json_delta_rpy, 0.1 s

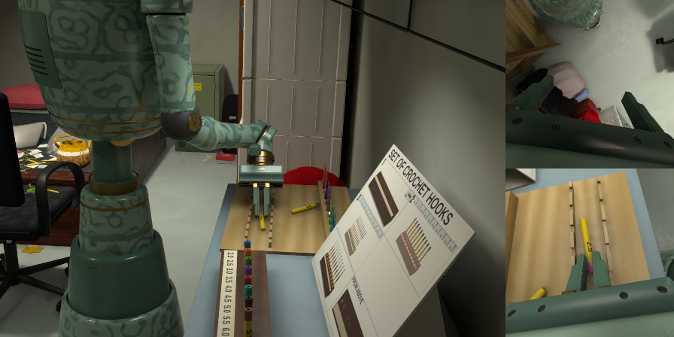R 239 -321 24, -39 -53 -75, -81 59 0, 11. L 300 211 83, 0 0 -100, 0 100 0, 110. Base. Camera -597 -1326 566, 59 74 -31, 78 -62 2

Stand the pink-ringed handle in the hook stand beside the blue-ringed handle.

{"right": {"position": {"x": -0.3, "y": -0.4, "z": 2.4}, "grip": 0.00}}
